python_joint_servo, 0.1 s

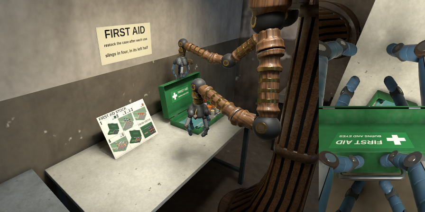R joints 9 43 -6 68 4 -103 -41, 853 -312 1154, 13 -2 -99, 78 62 9, 48, tips 0 -33 179, 34 0 179, 0 34 179, -34 0 179. L joints -53 -27 41 130 19 -108 -95, 383 265 1019, 0 0 -100, 43 90 -1, 80, tips 0 50 179, 50 0 179, 0 -50 179, -50 0 179. Torso joints 650. Base. Camera -126 1296 1678, 56 -73 -40, -81 -59 -5
right.servo_j([0.150, 0.747, -0.105, 1.195, 0.067, -1.800, -0.722])
right.gripper.move(0.048)
right.move_thumb(0.000, -0.033, 0.179)
right.move_index(0.034, 0.000, 0.179)
right.move_middle(0.000, 0.034, 0.179)
right.move_ring(-0.034, 0.000, 0.179)
left.servo_j([-0.925, -0.473, 0.718, 2.261, 0.324, -1.877, -1.652])
left.gripper.move(0.080)
left.move_thumb(0.000, 0.050, 0.179)
left.move_index(0.050, 0.000, 0.179)
left.move_middle(0.000, -0.050, 0.179)
left.move_ring(-0.050, 0.000, 0.179)
torso.move(0.650)
base.move(0.000, 0.000, 0.000)

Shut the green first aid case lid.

right.servo_j([0.151, 0.746, -0.105, 1.194, 0.068, -1.796, -0.722])
right.move_thumb(0.000, -0.034, 0.179)
right.move_index(0.033, 0.000, 0.178)
right.move_middle(0.000, 0.035, 0.179)
left.move_middle(0.000, -0.050, 0.178)
left.move_ring(-0.050, 0.000, 0.178)
